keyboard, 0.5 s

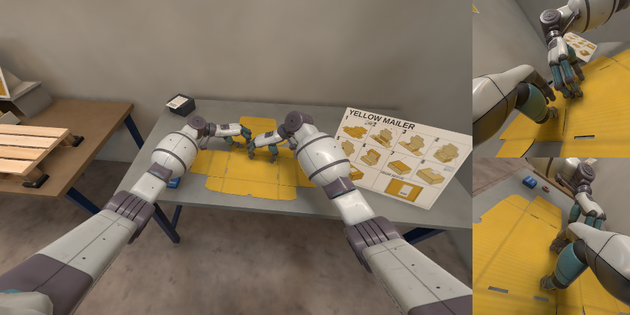R 123 676 586, 0 100 0, -95 0 30, 74, tips 22 11 153, 30 106 154, 6 106 154. L 39 658 664, 54 84 11, -82 55 -16, 16, tips 22 -41 153, 30 -77 155, 6 -77 155. Base. Head 3 49. Camera 1498, 0 75 66, 100 0 0

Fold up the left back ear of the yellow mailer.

R> z7 middle 0 0 1 L> d1 f2 z7 thumb -1 3 0
